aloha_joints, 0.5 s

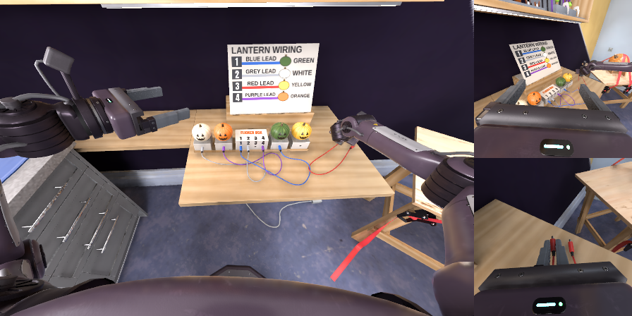R joints 78 44 -94 55 -40 -45 -45, 726 -505 51, 53 -62 -58, -76 -65 1, 10. L joints 17 49 28 141 -71 0 -87, 453 168 377, 71 -67 -19, -69 -72 -3, 110. Torso joints 680. Base. Camera 134 3 567, 65 3 -76, 4 -100 0
[0.299, 0.863, 0.490, 2.466, -1.234, -0.001, -1.521, 1.00, 1.360, 0.764, -1.644, 0.955, -0.694, -0.791, -0.779, 0.09, 0.680, 0.000, 0.000, 0.000]

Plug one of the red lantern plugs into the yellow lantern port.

[0.302, 0.865, 0.489, 2.465, -1.233, -0.001, -1.520, 1.00, 1.459, 1.028, -1.732, 1.487, -0.671, -0.814, -0.816, 0.00, 0.680, 0.000, 0.000, 0.000]
